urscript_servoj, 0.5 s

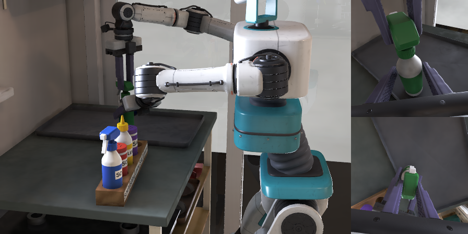R joints 99 40 -87 82 96 -100 79, 528 -238 199, 0 0 -100, -59 -81 0, 31. L joints 86 -2 -109 84 26 -34 78, 531 -239 94, 53 -66 -53, -78 -63 0, 65. Torso joints 338. Base. Camera 113 1601 701, 12 -94 -31, -99 -13 0
servoj([1.7300, 0.6895, -1.5117, 1.4265, 1.6673, -1.7479, 1.3826]) # right
rq_move(194) # right
servoj([1.4977, -0.0330, -1.9109, 1.4627, 0.4588, -0.5987, 1.3533]) # left
rq_move(126) # left
set_torso([0.338])
set_base([0.000, 0.000, 0.0000])

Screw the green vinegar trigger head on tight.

servoj([1.7141, 0.6911, -1.4891, 1.4266, 1.6564, -1.7553, 0.2440]) # right
rq_move(219) # right
servoj([1.4959, -0.0336, -1.9114, 1.4609, 0.4572, -0.5979, 1.3535]) # left
set_base([0.000, 0.000, 0.0002])
